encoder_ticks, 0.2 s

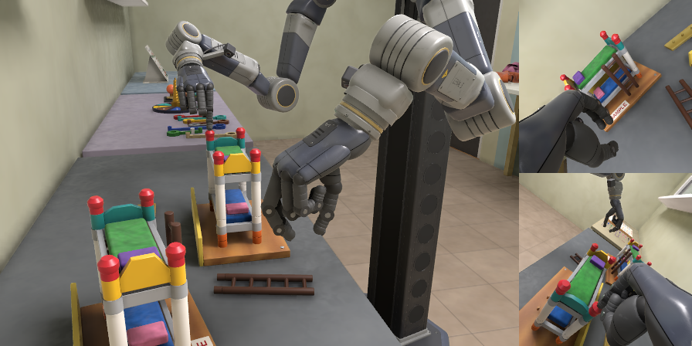R joints -6 28 3 88 49 -98 -58, 469 -20 217, -1 25 -97, 21 95 24, 0, tips 21 44 80, 17 50 125, 6 43 74, -10 40 66, -22 39 59. L joints 65 46 -41 71 53 -78 -40, 521 461 186, 0 0 -100, -96 29 0, 25, tips 15 -27 124, 23 -67 126, 7 -67 125, -10 -40 66, -21 -39 59. Torso joints 633. Base. Camera 796 898 426, -42 -85 -32, -90 44 -1
1976,2368,2084,3044,2604,936,1387,0,21,44,80,17,50,125,6,43,74,-10,40,66,-22,39,59,2782,2567,1578,2852,2651,1166,1591,25,15,-27,124,23,-67,126,7,-67,125,-10,-40,66,-21,-39,59,633,0,0,2048

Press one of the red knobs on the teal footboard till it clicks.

1973,2355,2078,3029,2585,946,1378,0,22,44,80,18,46,124,6,44,75,-10,40,67,-22,39,59,2779,2571,1578,2850,2651,1165,1594,25,15,-27,124,24,-68,126,7,-67,125,-10,-40,66,-21,-40,59,632,0,0,2048
